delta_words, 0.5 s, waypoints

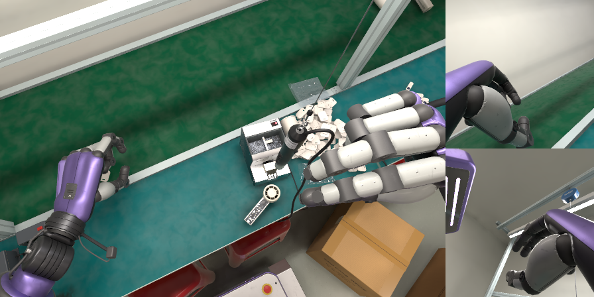R 134 417 98, -97 8 -22, -9 -100 2, 51, tips 26 43 217, 41 121 219, 11 121 219, -18 70 116, -38 68 104. L -299 903 309, 31 76 58, 6 59 -80, 19, tips 29 -50 196, 29 -114 198, 11 -76 130, -17 -70 116, -38 -68 105. Camera 1056, 0 94 35, 100 0 0

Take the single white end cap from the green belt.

R left 73 down 31 near 26 tipaway 5 cw 2 tipright 6 open 1t500500500i500500500r500500500l501501500 L left 4 down 12 away 2 tipnear 4 cw 6 tipleft 11 open 1t500500500i500500500m500501501r500500500l500500500
